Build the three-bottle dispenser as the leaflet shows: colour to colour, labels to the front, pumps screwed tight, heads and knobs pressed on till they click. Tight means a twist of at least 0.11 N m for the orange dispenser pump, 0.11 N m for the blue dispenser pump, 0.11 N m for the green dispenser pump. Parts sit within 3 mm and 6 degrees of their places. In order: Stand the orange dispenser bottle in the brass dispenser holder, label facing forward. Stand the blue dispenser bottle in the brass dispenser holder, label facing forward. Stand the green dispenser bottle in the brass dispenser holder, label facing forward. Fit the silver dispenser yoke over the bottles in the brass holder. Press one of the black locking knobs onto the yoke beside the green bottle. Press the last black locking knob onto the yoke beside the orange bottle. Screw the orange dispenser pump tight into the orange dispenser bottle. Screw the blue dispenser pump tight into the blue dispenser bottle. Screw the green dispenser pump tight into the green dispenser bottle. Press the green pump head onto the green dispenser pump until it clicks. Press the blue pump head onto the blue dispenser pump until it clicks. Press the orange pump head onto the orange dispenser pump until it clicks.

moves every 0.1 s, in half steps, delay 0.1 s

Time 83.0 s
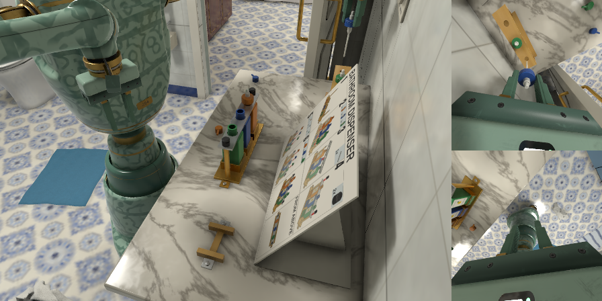C541 R437605398500600500422500437033e375547361 L583587488501600499449501586032e528552533

L406474435501398502500
L401484433499388503500
L402492432496388502500
L402494430496386502500e482444488
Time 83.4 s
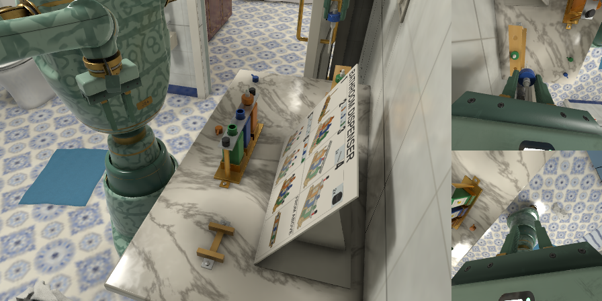C541 R437605398500600500422500437033e375547361 L561582473501600500402501518032e526543535

L400496431499386503500e479442476
L400498431499384503500e475442467
L402500432496386502500e474446463
L402502432496386502500e473450455
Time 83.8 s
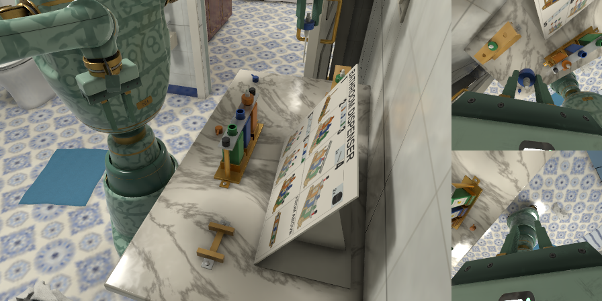C541 R437605398500600500422500437033e375547361 L540582458501600500422501438032e521530528

L400504431498386501500e473460446
L400506431498386501500e475472441
L399510429496384502500e474478437
L402514430496386502500e472482434
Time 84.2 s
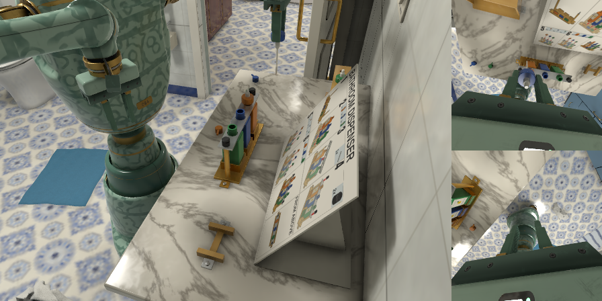C541 R437605398500600500422500437033e375547361 L522583446501600501485501401032e515523516

L408526436496402502500e470484434
L423542445498428501500e474492442
L448546463498458501500e482500456
L475538482498482501500
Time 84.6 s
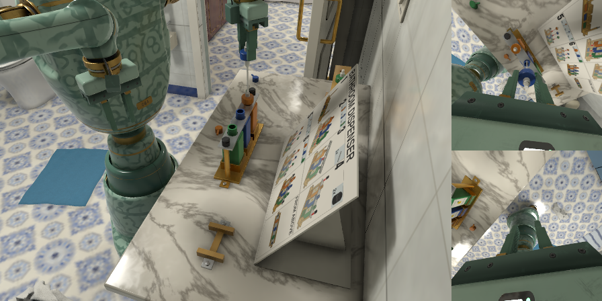C541 R437605398500600500422500437033e375547361 L504590433501600501547501412032e509521503

L492524497
L498510501
hold
hold
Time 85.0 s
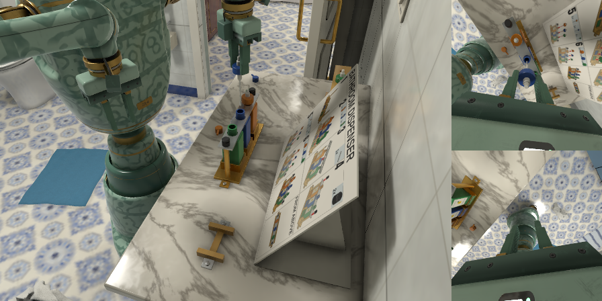C541 R437605398500600500422500437033e375547361 L502594432500600500551500414032e510522502

hold
hold
L500508500
L499518498
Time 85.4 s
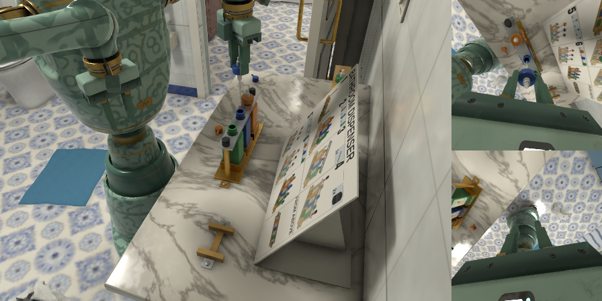C541 R437605398500600500422500437033e374547361 L502595432500600500551500414032e510522502

L499534498
L499550498
L500568500
L501576502
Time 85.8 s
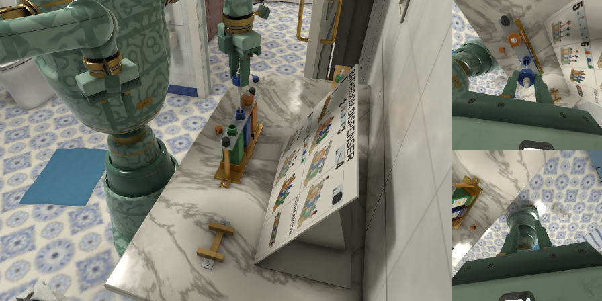C541 R437605398500600500422500437033e374547361 L502607432500600501551501414032e512527500

L500570500
L498558501
L498538501
L501522502
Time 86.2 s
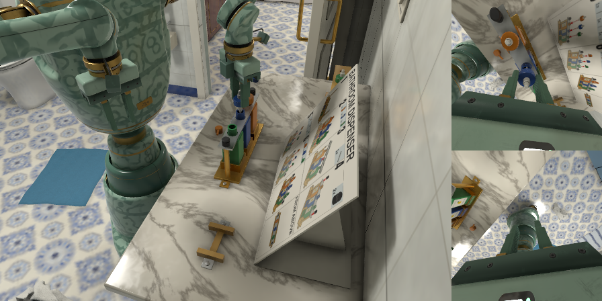C541 R437605398500600500422500437033e374547361 L502619432500600501551500414032e514533497

hold
hold
L498498501
hold
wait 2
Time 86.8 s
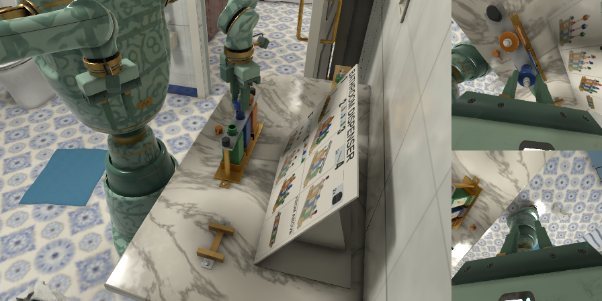C541 R437605398500600500422500437033e374547361 L502619432500600500551500414032e515534497

hold
L497506499
L495512498
L496514500
L500510504
L502510506
